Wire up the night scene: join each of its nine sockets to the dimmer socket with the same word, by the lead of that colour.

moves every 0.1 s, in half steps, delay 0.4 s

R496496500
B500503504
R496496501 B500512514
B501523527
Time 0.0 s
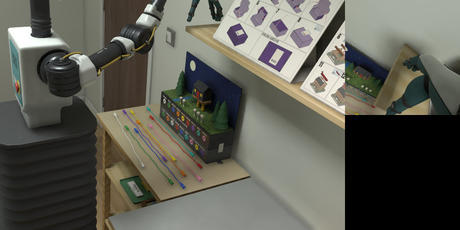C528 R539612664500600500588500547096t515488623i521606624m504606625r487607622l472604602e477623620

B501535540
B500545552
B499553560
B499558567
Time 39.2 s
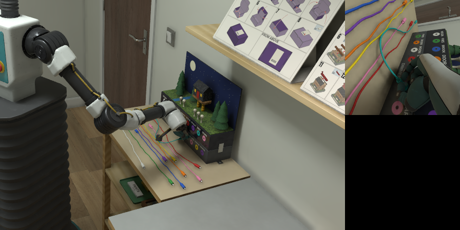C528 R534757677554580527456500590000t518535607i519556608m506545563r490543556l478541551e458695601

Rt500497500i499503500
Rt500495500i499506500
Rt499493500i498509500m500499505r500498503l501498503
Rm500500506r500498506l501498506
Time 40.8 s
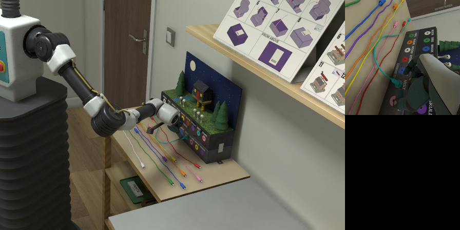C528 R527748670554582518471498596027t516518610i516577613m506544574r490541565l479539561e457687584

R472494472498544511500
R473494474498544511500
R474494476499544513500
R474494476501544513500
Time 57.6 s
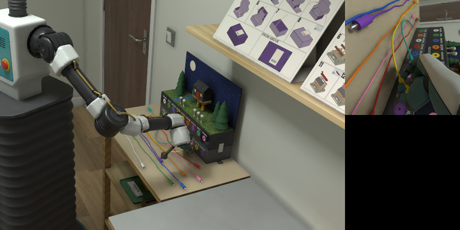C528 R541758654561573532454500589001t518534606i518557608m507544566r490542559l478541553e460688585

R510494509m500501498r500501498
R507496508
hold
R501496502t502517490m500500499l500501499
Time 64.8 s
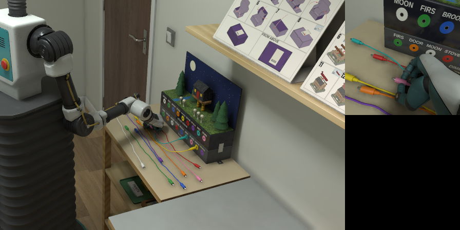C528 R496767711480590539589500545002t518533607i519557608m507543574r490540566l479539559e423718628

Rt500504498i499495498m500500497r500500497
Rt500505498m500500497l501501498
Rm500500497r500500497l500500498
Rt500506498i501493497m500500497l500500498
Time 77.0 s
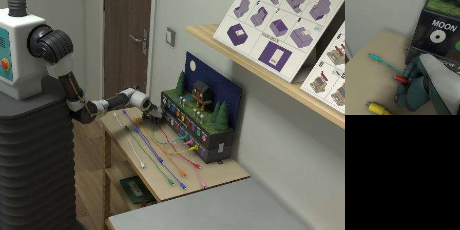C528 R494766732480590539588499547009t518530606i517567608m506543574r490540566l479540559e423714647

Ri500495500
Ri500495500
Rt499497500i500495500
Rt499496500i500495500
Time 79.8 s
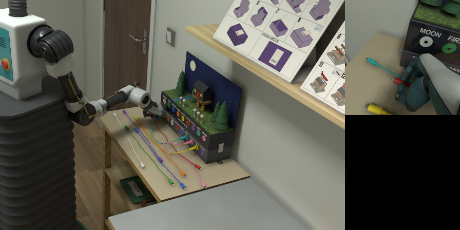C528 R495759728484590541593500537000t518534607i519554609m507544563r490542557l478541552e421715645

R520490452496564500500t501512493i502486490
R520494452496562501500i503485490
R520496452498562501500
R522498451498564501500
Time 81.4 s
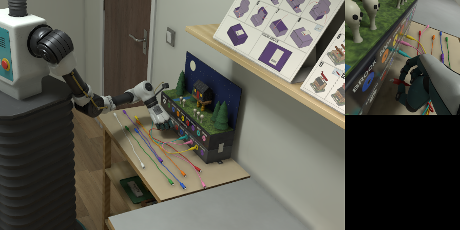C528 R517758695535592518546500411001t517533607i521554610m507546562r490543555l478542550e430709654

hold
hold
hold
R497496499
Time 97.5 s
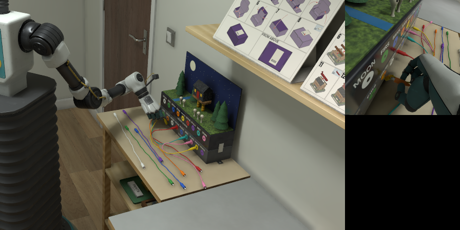C528 R506757716534592519548500412001t518534606i519555610m506545563r490543556l478541551e426708665

hold
hold
R497498499
hold
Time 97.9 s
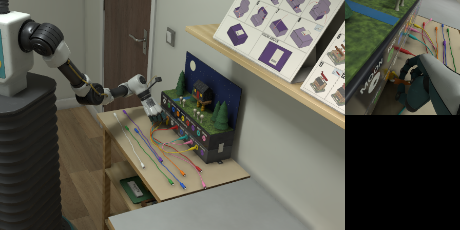C528 R508760716535592518546500411001t517533607i520554610m506545563r490543556l478541551e427705670

R497498497
hold
R499496496
hold
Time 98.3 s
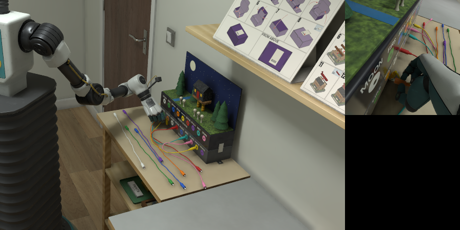C528 R508760716535592518546500411001t517534607i518554610m506545563r490543556l478541551e427705670

hold
hold
R497498499500506496500
R499500498503512492500
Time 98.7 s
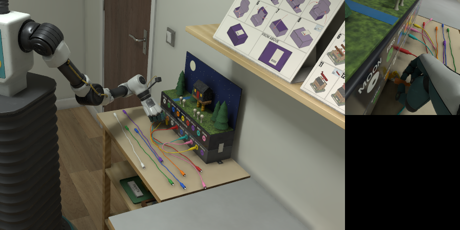C528 R508760716535592518546500411001t517534607i518554610m506545563r490543556l478541551e427706669

R501500502505512490500
R505498502503510492500
R506498504502506495500
R505498502
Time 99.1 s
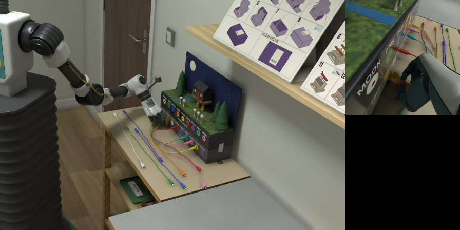C528 R508760716536591518544500410001t517534607i518554610m506545563r490543556l478541551e427705670

R506496504
R506496504
R505496502
R502496499
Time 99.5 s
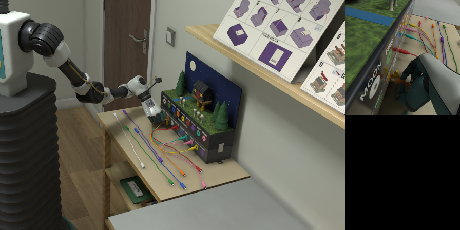C528 R509760716542589517538500408001t517534607i518554610m506545563r490543556l478541551e427704672

R500492500t501506497
R500488500t501507496i502488493
R503490501t501509496i503487492
Rt501510495i502486491
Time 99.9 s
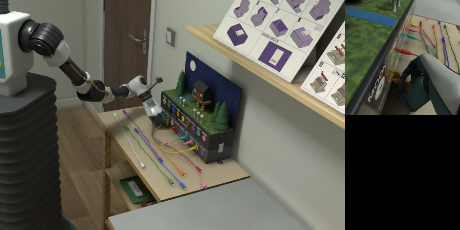C528 R511760717542589517539500408001t517534607i518554610m506545563r490543556l478541551e428703674

Rt502511494i502485490
Rt503512493i504484489
hold
hold
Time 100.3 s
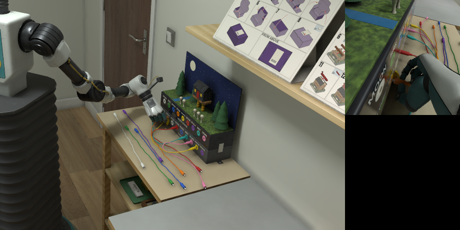C528 R511760717542589517538500408001t516534607i519554610m506545563r490543556l478541551e428703673

R501492504500502500500t503520488i505478483m500499501
R501490504500504500500t505528479i508471473r500500501l500500501
R504490505t505530477i508471471
R505490507t506530477i508471471r499500500l501500500
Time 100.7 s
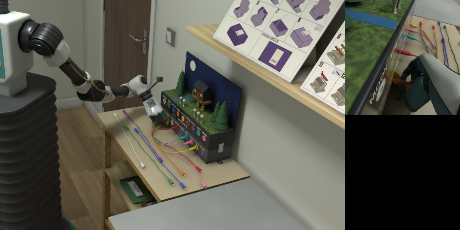C528 R511760717542589517539500408001t516534607i518554610m506545563r490543556l478541551e428703674

R507490508l500500499
R510490509m500501499r500500499
R513488512
R514488514
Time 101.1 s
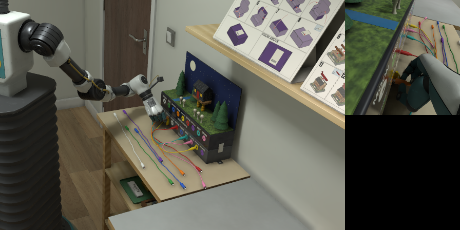C528 R511759717541590516537500407000t515535607i519555610m506544563r490543557l478541552e428702675

R516488513
hold
R510490509
R508488510
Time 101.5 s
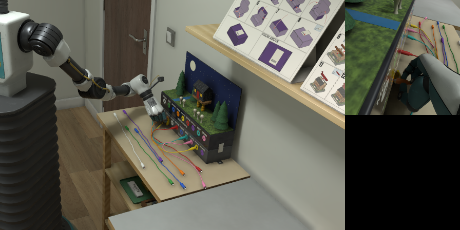C528 R511759718541590516537499407000t514537606i518556609m506545563r490543556l478541551e429701676

hold
hold
R502488512501506497500
R499488513501510497500
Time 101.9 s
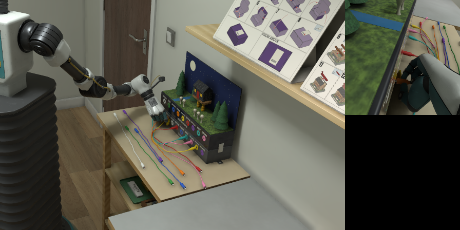C528 R512759718541590516537499407000t513537606i518556609m506545562r490543556l478541551e430700677

R501488515
R508490514
R509488513502500499500
R509488513
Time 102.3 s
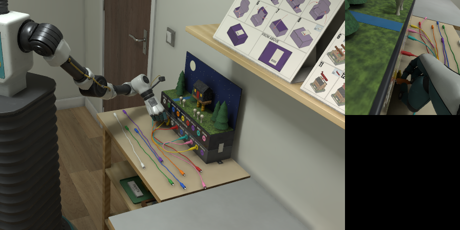C528 R512759718542589515534499406000t513537606i518556609m506545562r490543556l478541551e430699678

hold
R508488510
hold
hold
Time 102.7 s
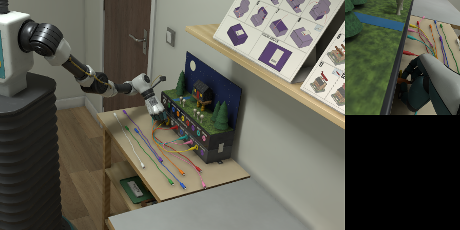C528 R513759719542590513532499405000t514538606i518557609m506545562r490543556l478541551e430697681

R502494506
R498496501500500500500t508526480i508469474
R497498499t507520487i506475481m500499503r500499502l501500501
Rt504505496i502491493m500498507r500499504l501498506
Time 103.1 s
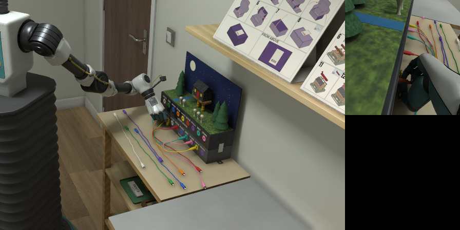C528 R513759719542590513532499405000t514538606i518557609m506545562r490543556l478541551e431696682

Rt504495500i500505498m500499507r500497507l501498505
Rt503493501i499507499m500500508r500498507l501498506
Rt503493502i499507500
Rt501497501i499505500m500500503l500500502
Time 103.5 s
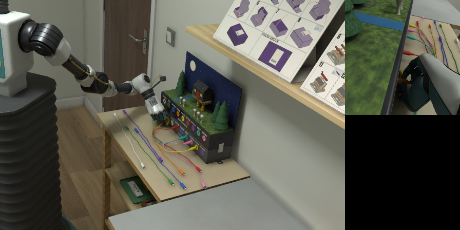C528 R513759719542590513531499405000t514537606i518557609m506545564r490542557l478541552e430697682

Ri500503500m500500501r500500502l500500501
R495492498t499501500i500501500m500500501
R492480495i500498500
R484466491t500498500i499500500
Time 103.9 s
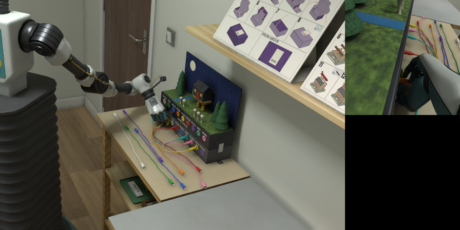C528 R513760719542590513532499405009t518530607i518564608m506544573r490540565l479539558e431697682

R468452483i500501500
R451444474i500501500
R445450470
R445464470
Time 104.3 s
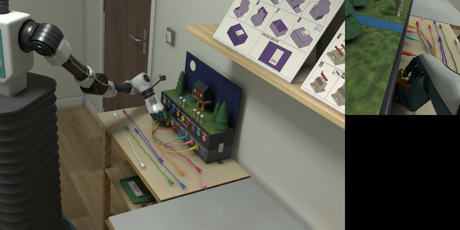C528 R512758719542590513532499405009t517530607i518565608m506544574r490540566l479539559e430698680

R455480477
R466490483
R481494490
hold
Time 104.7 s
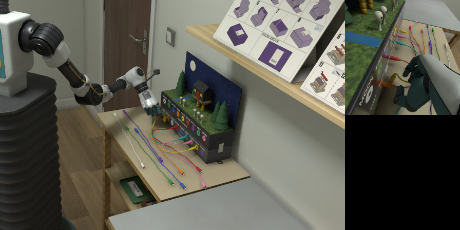C528 R503749714542590514532499405012t518528607i517566608m506544574r490540566l479539559e426706670

R497496499
hold
hold
hold
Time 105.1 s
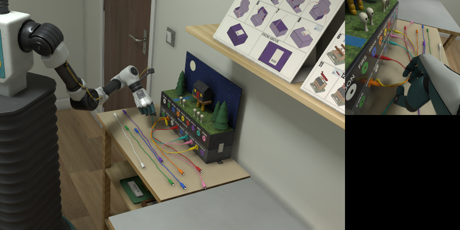C528 R498747711542590513532499405012t518528607i517566608m506544574r490540566l479539559e422710665

hold
R498494501
hold
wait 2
Ri500500501
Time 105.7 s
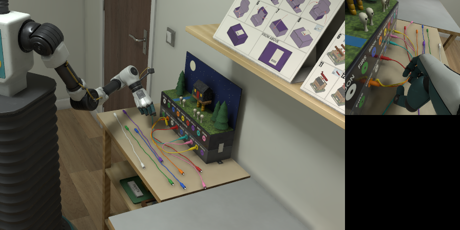C528 R498747711542590513532499405012t518528607i517566608m506544574r490540566l479539559e422710665

Rt500496506i499506508m499500507
Rt500484515i501519516m499506525
Rt501471516i501532514m499531544
Rt498467509i506529507m503555541
Rt498476502i502511502m504553524
Rt497488498i503505499m500532504
Rt499496499m499515499
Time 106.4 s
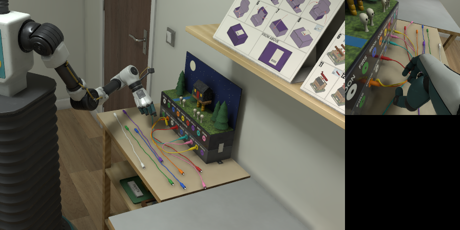C528 R498747711542590513532499405022t518522614i517575618m504543585r490540566l479539559e422710665

Rm498507500
Rt500504501i501500500m499499500
R500496500t499513501i500484501m500487500
R503496503500502500500t499513501
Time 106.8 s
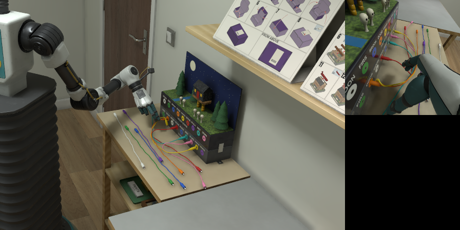C528 R498747711542590513532499405096t516488623i522603625m508599625r490540566l479539559e422710665

R509498507500506500500t500513500i500487500m500488500
R515498511501510502500t500512500i500488500m500488500
R518498514499512503500t500513500i500487500m500488500
R521496515499514503500t500513500i500488500m500488500
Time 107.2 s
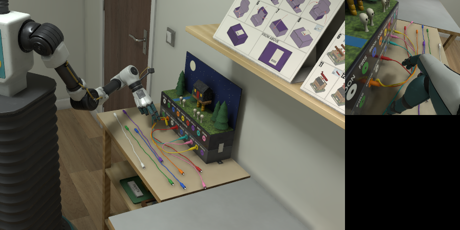C528 R498747711542590513532499405092t515493624i524601625m506600625r490540566l479539559e423709665

R519496516499514503500t500511500i500488500m500488500
R518496514501514504500t500510500i500489500m500488500
R515496511501512502500t500509500i500495500m500490500
R514496508501508502500t500503500i500497500m500495500
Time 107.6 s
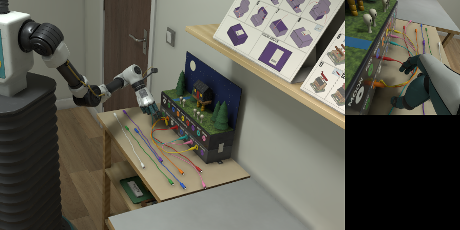C528 R501747713542590511526499403057t515510624i524581625m506584625r490540566l479539559e425706670

R509496507501506502500t500503500m500497500
R507496506t500503499i500497499r500500499
R501496504500502500500t501514497i499492498m500493498r500501498l500501498
Rt500505499i500498500m500498499r500501500l500501500
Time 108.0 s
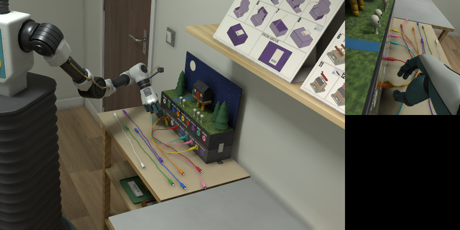C528 R505747716541591507517500401030t515523624i524568625m506569625r490540566l479539559e429700678

R497496499t501510497i500496499m500495498r500501498l500501499
Rt500495501i501503501m500502501r500500501l500500501
Rt500497501i500502500m500501501
Rt499494502i500503501m500503501
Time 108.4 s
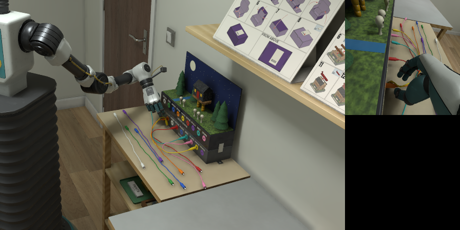C528 R507747718540591506514500401019t515530623i523564624m506565625r490540565l479539559e430697681

Rm500502501
hold
hold
R501504497500486500500
